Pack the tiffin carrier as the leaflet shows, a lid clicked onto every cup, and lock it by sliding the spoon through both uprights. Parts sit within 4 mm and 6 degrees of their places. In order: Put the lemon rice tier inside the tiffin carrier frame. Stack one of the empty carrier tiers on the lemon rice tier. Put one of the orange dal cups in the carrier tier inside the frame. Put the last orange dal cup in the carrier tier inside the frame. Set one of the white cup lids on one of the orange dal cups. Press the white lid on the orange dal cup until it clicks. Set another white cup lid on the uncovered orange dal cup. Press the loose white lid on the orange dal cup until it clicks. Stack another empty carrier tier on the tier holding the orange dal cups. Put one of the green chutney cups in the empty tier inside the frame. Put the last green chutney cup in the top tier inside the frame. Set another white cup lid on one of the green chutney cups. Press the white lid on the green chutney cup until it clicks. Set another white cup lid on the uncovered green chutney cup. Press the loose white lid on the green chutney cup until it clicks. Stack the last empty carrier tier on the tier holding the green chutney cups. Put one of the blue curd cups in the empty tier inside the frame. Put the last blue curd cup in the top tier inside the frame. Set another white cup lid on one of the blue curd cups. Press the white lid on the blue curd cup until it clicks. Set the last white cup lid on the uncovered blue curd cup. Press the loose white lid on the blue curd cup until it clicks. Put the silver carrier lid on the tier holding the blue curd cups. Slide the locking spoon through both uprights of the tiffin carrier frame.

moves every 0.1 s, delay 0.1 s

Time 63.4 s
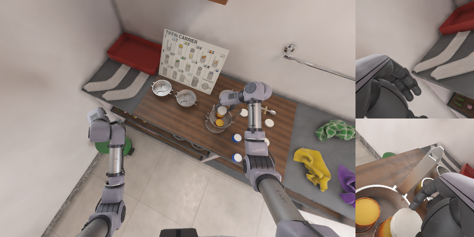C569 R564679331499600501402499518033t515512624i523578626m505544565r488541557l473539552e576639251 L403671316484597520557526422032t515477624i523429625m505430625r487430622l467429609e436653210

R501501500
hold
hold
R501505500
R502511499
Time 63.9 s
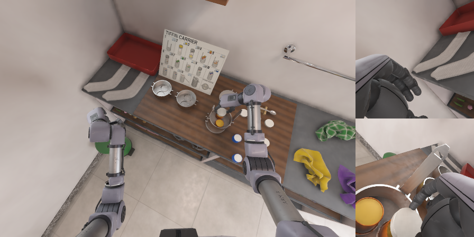C569 R564680330498600500402498518033t515513624i523578626m505544564r488542557l472540552e576639250 L403671316484597520557526422032t515477624i523429625m505430625r487430622l467429609e437653210

R502512499
R501510499
R500509500
R500508500
R500504500
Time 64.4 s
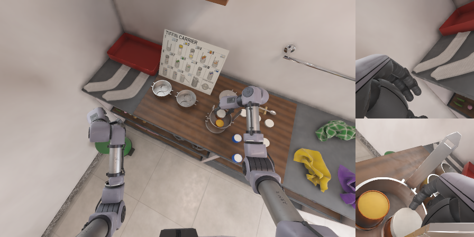C569 R565686330498600500402498518033t515513624i523578626m505544564r488542557l472540552e576639250 L403671316484597520557526422032t515477624i523429625m505430625r487430622l467429609e437653210

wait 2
Rt500505500i499494500
Rt500502500i500498500
Rt500499500i500501500
hold
Rt500499500i500501500
R500501500t500499500i500501500
Rt500497500i500503500
Ri500503500
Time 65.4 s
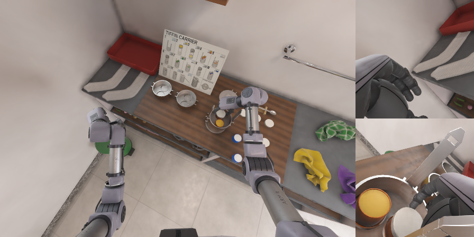C569 R565687330498600500402498518036t515511624i523580626m505544564r488542557l472540552e576639250 L403671316484597520557526422032t515477624i523429625m505430625r487430622l467429609e437653210

Ri500503500m500500502r500499502l500499501
Rt500500501m500499505r500499505l500499504
Rt500501500m500500506r500499505l500499505
Rt500501500m500500506r500499505l500499505
R500498500m500500505r500499504
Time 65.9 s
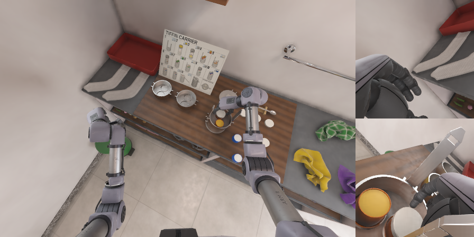C569 R565687330498600500402498518039t515509624i524583626m505544570r489541562l473538557e576639250 L403671316484597520557526422032t515477624i523429625m505430625r487430622l467429609e437653210

R500490500l500499502
R501483500m500500502
R508486501499499495500r500500501
R516493501498497490500
R518497502498496488500
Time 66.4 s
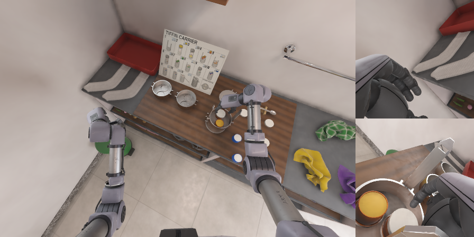C569 R567681330504600499402504517039t515509624i524583626m505544574r489540566l473537559e577639250 L403671316484597520557526422032t515477624i523429625m505430625r487430622l467429609e436653210

R517500501498496488500
R510504500499497493500
R503508500
R502509497498500499500
R502509495497501499500
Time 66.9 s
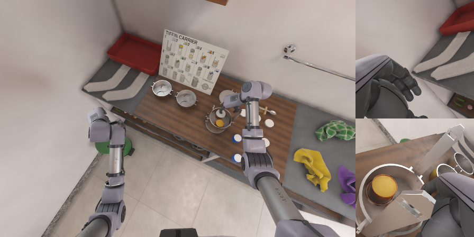C569 R574683330516599498402516512039t515509624i524583625m505544574r489540566l473537559e575637254 L403671316484597520557526422032t515477624i523429625m505430625r487430622l467429609e437653210

R502512493497501499500
R502514492497500499500
R503514492
R503512492
R501505495500500497500
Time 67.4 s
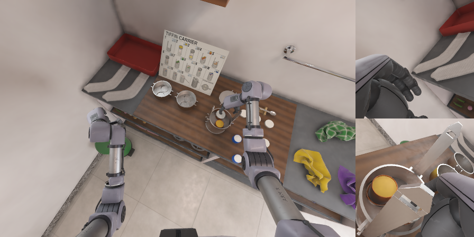C569 R574684330514599495402515512039t515509624i524583625m505544574r489540566l473537559e575637254 L403672317484597520557526422032t515477624i523429625m505430625r487430622l467429609e436653210

R498496499503500498500i500500501
R491488500503501504500i500500501
R484481502503503509500
R480482501502504511500
R480487499501504511500
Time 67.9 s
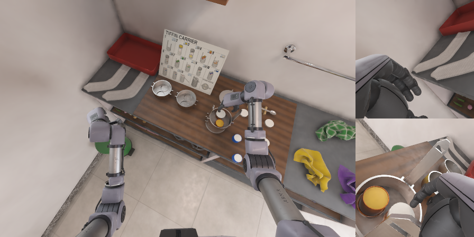C569 R569678330506600499401506516039t515509624i524584626m505544574r489540566l473537559e576638252 L403671316484597520557526422032t515477624i523429625m505430625r487430622l467429609e436653210

R487493499501503507500
hold
hold
hold
R501487500
R501473499
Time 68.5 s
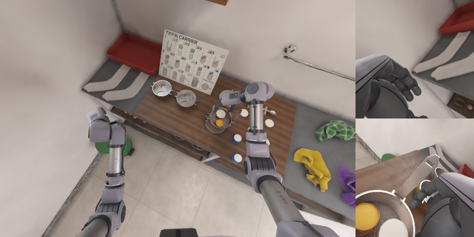C569 R564675330498600500402498519039t515509624i524584626m505544574r489540566l473537559e577639250 L403671316484597520557526422032t515477624i523429625m505430625r487430622l467429609e437653210

R502462497
R500459491
R496474475
R493495458
R490507450
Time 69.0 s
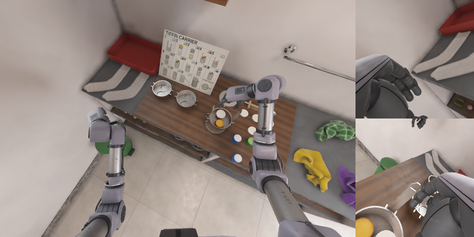C569 R564658325499600501402498519039t515509624i524584626m505544574r489540566l473537559e583638248 L403671316484597520557526422032t515477624i523429625m505430625r487430622l467429609e436653210

R491509450
R495511451
R503513454
R521515468501502501500
R538516484503504500500
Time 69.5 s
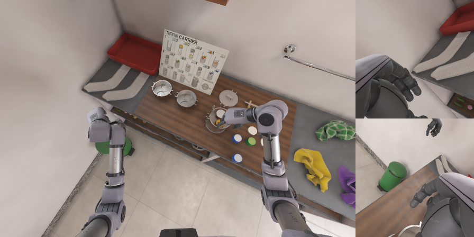C569 R561663298499600501402498519039t515509624i524584626m505544574r489540566l473537559e594644222 L403671316484597520557526422032t515477624i523429625m505430625r487430622l467429609e436653210

R547516495503504500500
R548516501503504500500
R548517504504505500500
R547519506504505499500
R546522509504504499500
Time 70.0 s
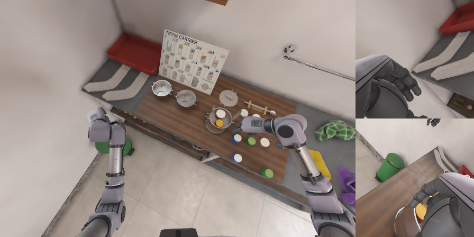C569 R584672295499600507404497527039t515509624i524584626m505544574r489540566l473537559e621624209 L403671316484597520557526422032t515477624i523429625m505430625r487430622l467429609e436653210

R542524512504504499500
R540527514504505499500
R538528516503505499500
R536530518503504499500
R531529519503504499500
